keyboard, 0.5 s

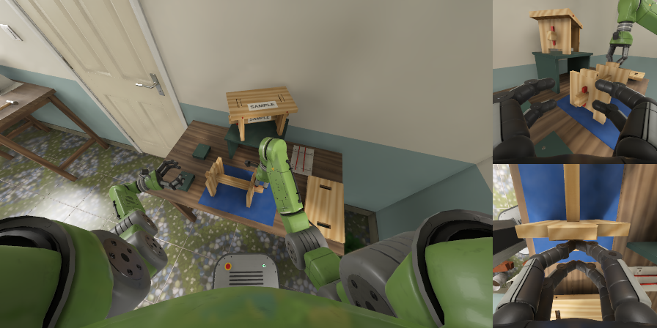R 71 680 353, -7 100 4, 29 -2 96, 0, tips 18 -4 146, 18 7 147, -18 6 145, -18 -3 146. L -308 659 402, 90 0 44, 44 0 -90, 56, tips 18 36 136, 18 -36 136, -18 -36 136, -18 36 136. Base. Camera 834, 0 83 56, 100 0 0

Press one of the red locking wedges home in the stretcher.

R> d3 r13 L> f1 w2
